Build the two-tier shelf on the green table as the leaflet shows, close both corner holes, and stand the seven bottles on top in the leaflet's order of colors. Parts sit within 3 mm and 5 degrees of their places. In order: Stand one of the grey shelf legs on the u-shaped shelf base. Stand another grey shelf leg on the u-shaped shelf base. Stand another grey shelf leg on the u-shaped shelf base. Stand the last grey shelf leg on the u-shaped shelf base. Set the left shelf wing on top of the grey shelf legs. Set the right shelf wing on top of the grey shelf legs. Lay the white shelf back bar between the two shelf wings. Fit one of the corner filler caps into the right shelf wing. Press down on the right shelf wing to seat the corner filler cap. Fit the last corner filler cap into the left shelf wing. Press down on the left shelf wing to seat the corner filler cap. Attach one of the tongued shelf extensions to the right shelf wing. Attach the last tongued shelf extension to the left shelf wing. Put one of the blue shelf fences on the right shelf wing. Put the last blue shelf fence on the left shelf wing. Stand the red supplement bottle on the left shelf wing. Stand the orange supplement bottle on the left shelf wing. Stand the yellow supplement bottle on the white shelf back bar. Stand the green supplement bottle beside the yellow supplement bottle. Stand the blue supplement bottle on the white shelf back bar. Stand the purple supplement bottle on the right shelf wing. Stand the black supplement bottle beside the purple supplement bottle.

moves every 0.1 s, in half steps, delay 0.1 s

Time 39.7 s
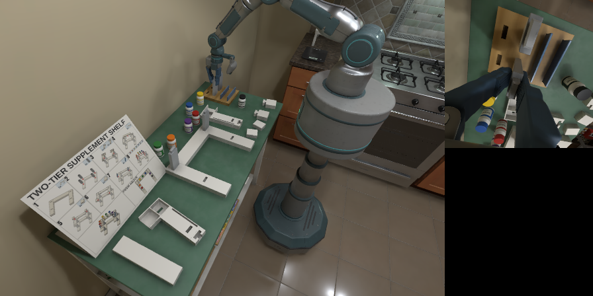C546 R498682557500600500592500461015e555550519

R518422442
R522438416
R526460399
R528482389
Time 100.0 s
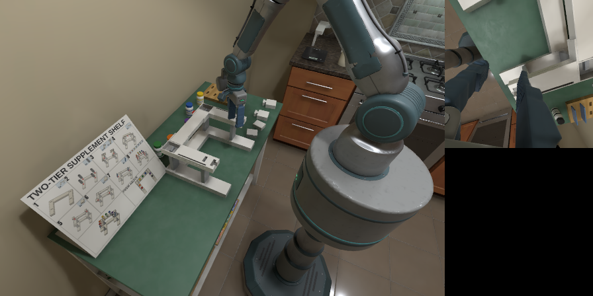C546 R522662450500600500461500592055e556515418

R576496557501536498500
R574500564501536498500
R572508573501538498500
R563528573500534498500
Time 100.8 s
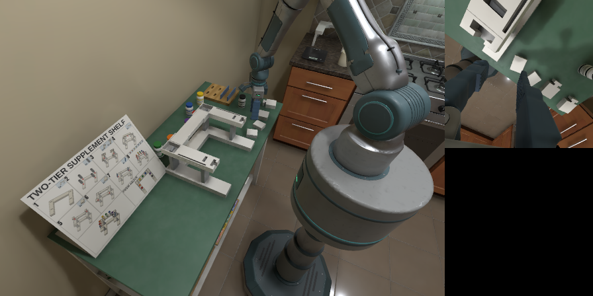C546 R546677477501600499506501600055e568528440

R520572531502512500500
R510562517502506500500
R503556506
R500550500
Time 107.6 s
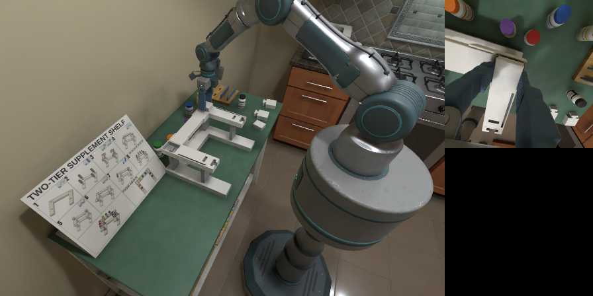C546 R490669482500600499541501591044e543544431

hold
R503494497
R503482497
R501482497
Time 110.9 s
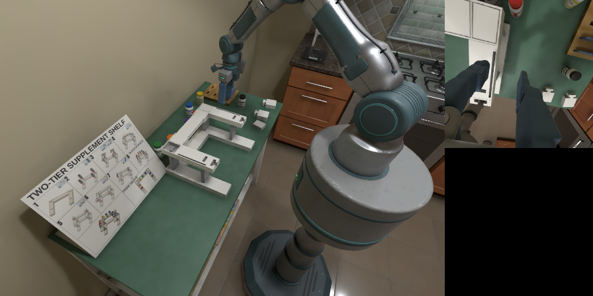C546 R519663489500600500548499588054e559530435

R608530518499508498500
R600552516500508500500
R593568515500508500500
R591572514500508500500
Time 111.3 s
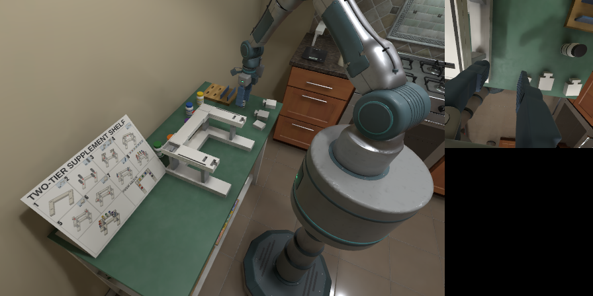C546 R540672493500600500553500585054e568532442

R590574514502506499500
R588572514502506499500
R577572514502506499500
R563568510500506500500
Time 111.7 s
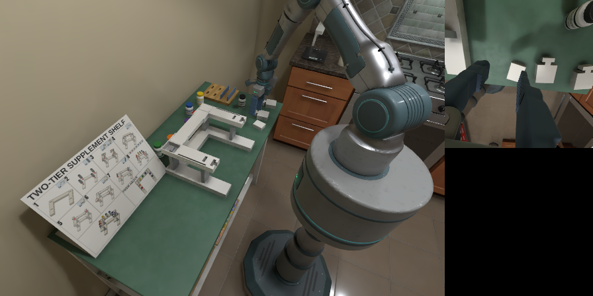C546 R557688496500600500557500582054e576541452

R539560504
R520548500
R506528498
hold
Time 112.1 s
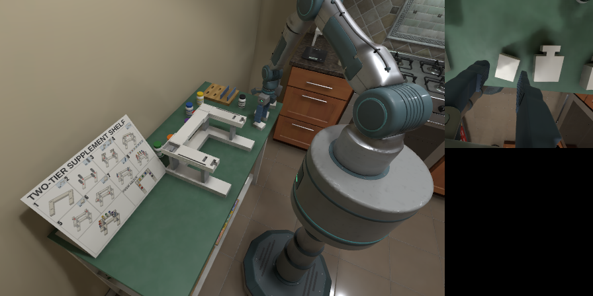C546 R563699497500600499558501582054e578550456

hold
hold
hold
R501514494
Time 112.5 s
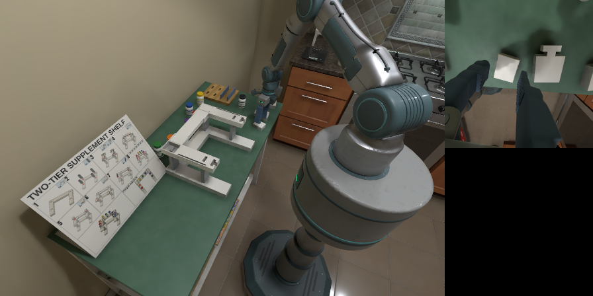C546 R563699497500600499558501582054e578550456

R499530491500502500500
R499538491
R499534496
R499526496
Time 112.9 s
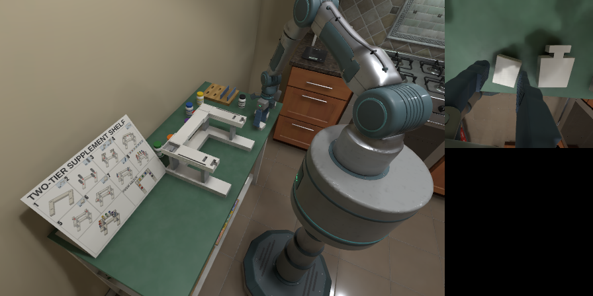C546 R563706496500600499559501581054e577556458

R500518493
R498506494
hold
hold
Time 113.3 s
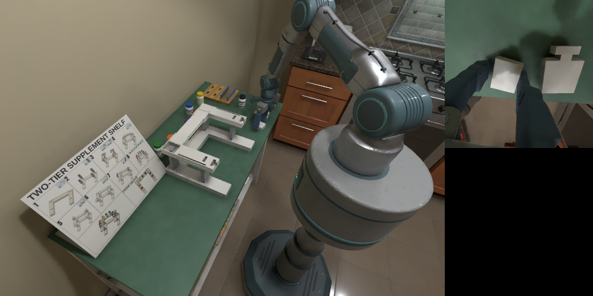C546 R562709496500600499559501581054e576558458

R500498497500500500460
R500498497500500500460
R500496497500500500460
R500496497501500502460
R500496497501500502490
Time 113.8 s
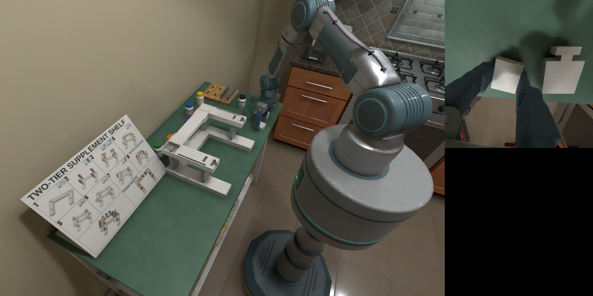C546 R562709496500600499559501581044e576558458

R500498497500500500490
R500498497502500499490
hold
R500496497500500500500
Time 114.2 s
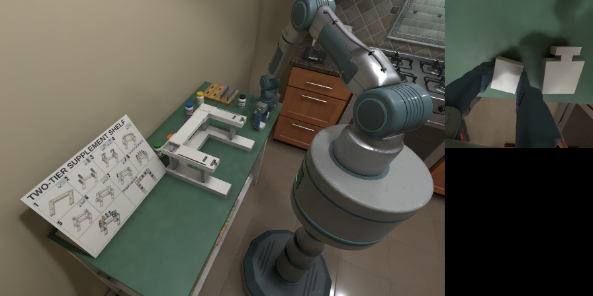C546 R562709496500600500559500581044e576558458

hold
hold
hold
R499474496
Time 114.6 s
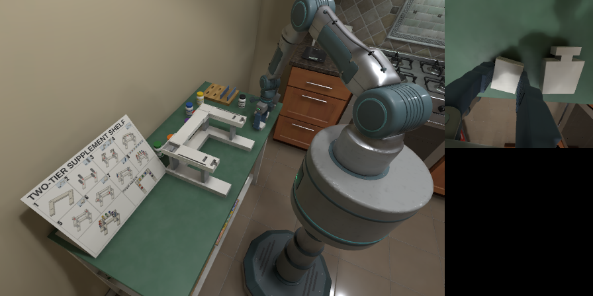C546 R562709496500600499559501581044e576558458

R497448492500496500500
R488426487500488500500
R479422478500480500500
R477432477500480500500
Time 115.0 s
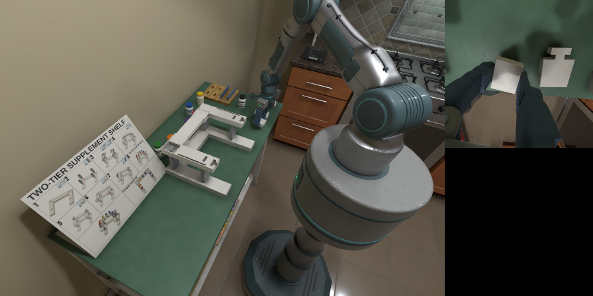C546 R560698494500600500554500584044e575546454

R481450481500482500500
R490472490
R497488495
hold
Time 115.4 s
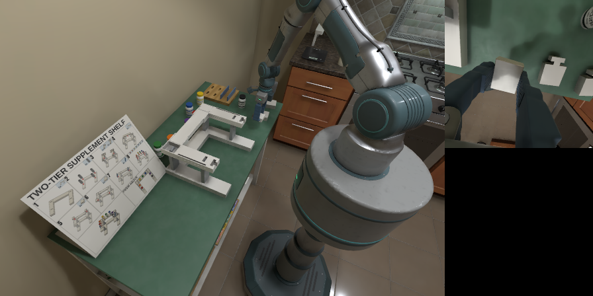C546 R557690491500600500545500589044e574541451

hold
R491476487500490500500
R477452478500480500500
R467428469500470500500
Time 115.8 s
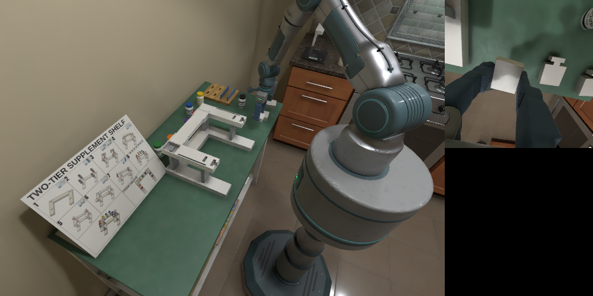C546 R556687490500600500541500591044e573537448

R460416463500464500500
R458408460500462500500
R457412459498462501500
R457428460498462500500
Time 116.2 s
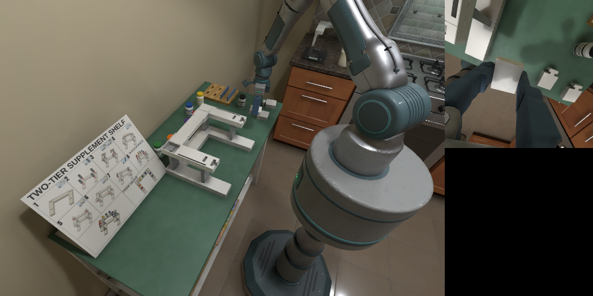C546 R547670483500600500517500599044e571523437

R456448462498460500500
R457472459500460500500
R456486460500462500500
R457496459500462500500
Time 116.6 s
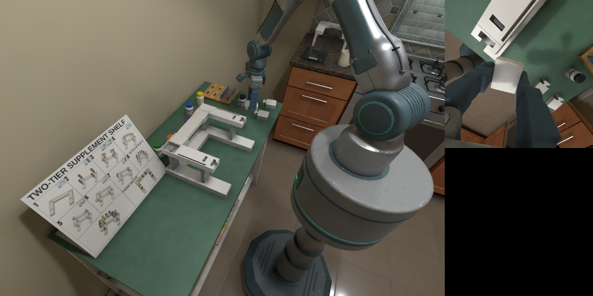C546 R538662475500600500489500599044e567518430

R457496460500462500500
R458496458500460502500
R458494459499460502500
R457496461500462500500
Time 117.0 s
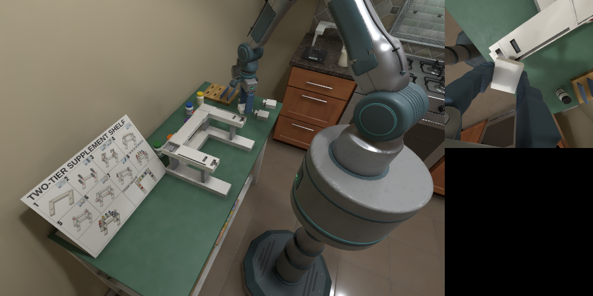C546 R529661467500600500462500592044e562517425

R456496461500462500500
R456496459500462500500
R457496459499462502500
R458496459499462502500
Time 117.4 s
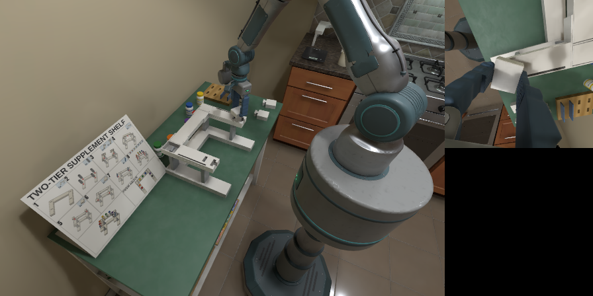C546 R520661460501600500438500578044e556517421

R458496460499460502500
R458496460500460500500
R458496459500462500500
R457496460500462500500
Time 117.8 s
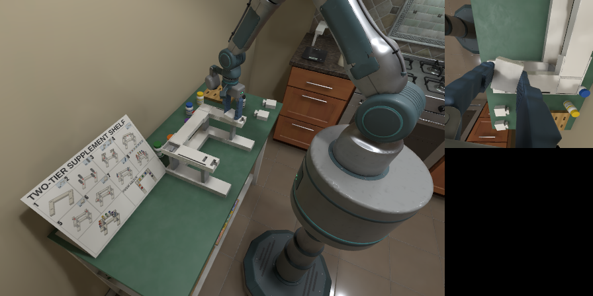C546 R511661452500600500418500558044e551518416

R456496460498462501500
R457496460498460501500
R459496460501462502500
R458496459501462502500
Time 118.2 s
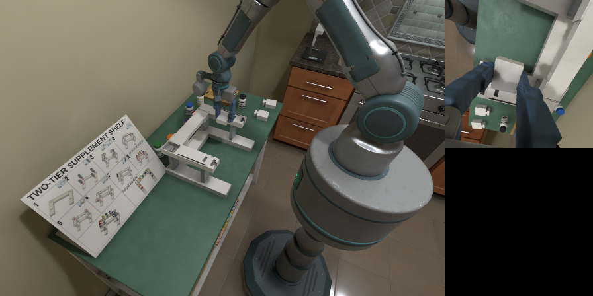C546 R502660444500600499405501533044e547519411

R458496459500462500500
R458496461500460500500
R459496460500460500500
R458494460500462502500
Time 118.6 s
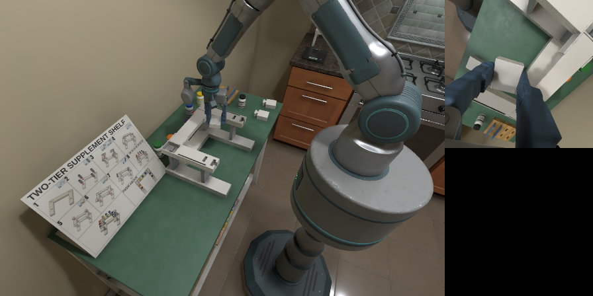C546 R493660436501600500400501505044e542520406

R459496461498462502500
R458496462498462502500
R458496461500462500500
R458496462500462500500
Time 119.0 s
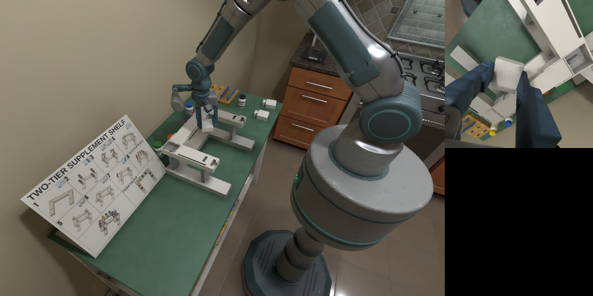C546 R484660429500600499403500478044e538522401

R459496460500460500500
R458496461499460502500
R458496461499462502500
R459496461499462502500
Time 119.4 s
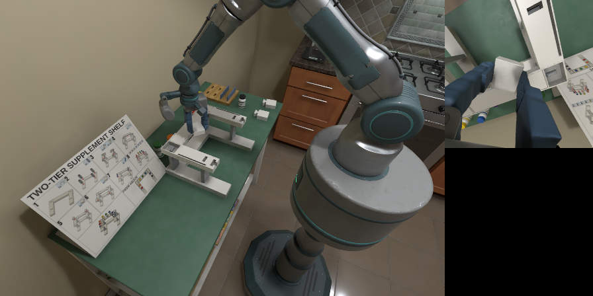C546 R475660421500600500413500451044e534524396

R460496462500462500500
R459496462500462500500
R459496462499462502500
R459498462499460501500
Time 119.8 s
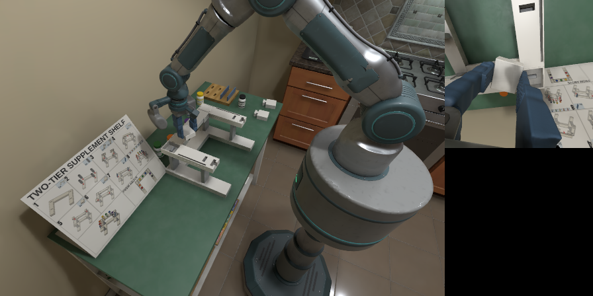C546 R466659413501600500429500429044e529528392

R460500463500462503500
R461506465501464502500
R465514468500468500500
R476524477500476500500
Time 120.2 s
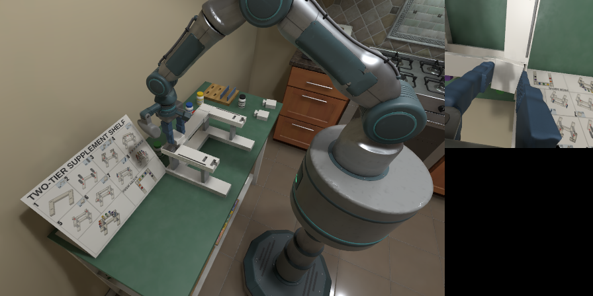C546 R457660406500600500451500413044e525532388

R489532488498486501500
R497522495
R502508499
R503496501501500502500
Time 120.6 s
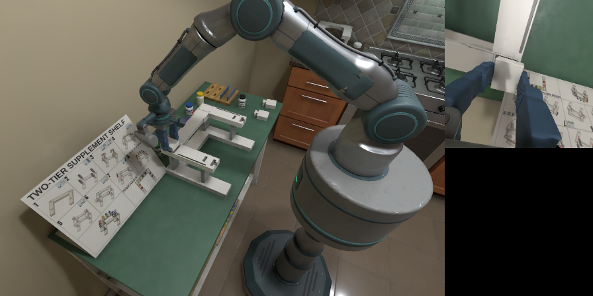C546 R454666403500600499459499409044e523536387

hold
R503496503
R503498507
R504496514
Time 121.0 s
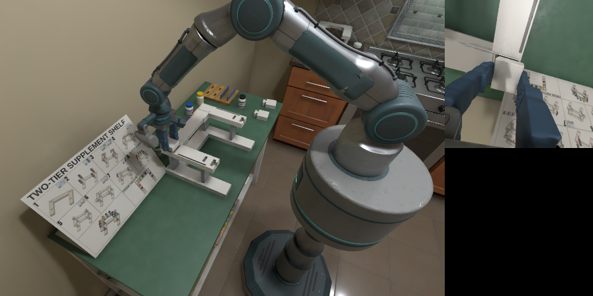C546 R454666403500600499459499409044e523536387

R503496512
R502496505501500502500
hold
hold
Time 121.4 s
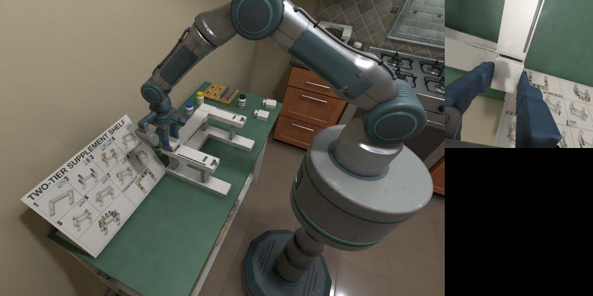C546 R454666405499600500459499409044e523536388

hold
hold
R505498502
R506496504
hold
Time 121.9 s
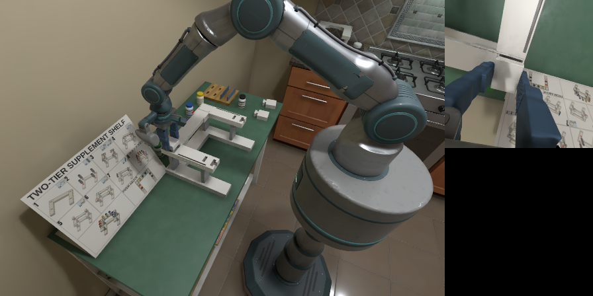C546 R455666405499600500459499409044e523536388

hold
hold
R502506499
R503514501
R504516500
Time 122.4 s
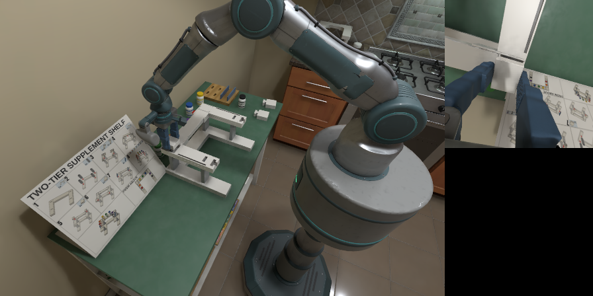C546 R455667405499600500459499409044e523537388

R503512501
R504510498
R504510498
hold
